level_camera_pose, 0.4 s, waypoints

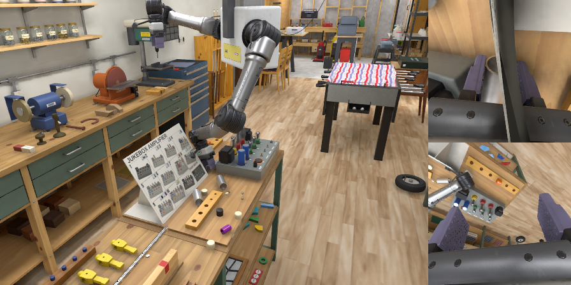R -285 180 1625, 0 100 0, -36 0 93, 94. L -43 769 1429, 32 91 -28, -69 42 58, 36. Base. Camera 808, -1 41 91, 100 2 0
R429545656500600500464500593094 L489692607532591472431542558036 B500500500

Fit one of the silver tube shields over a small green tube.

L490685615532591473431542558000
